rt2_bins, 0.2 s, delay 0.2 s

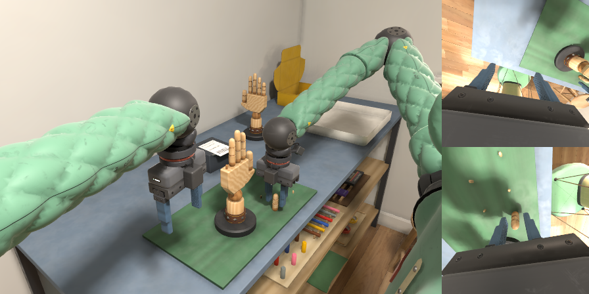R 485 -245 46, 0 -1 -100, -99 10 0, 34. L 534 102 206, 0 0 -100, 0 -100 0, 81. Camera 180 493 603, 50 -75 -44, -84 -54 -3

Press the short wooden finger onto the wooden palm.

0 128 128 128 128 128 128 255 128 128 128 128 128 128 66
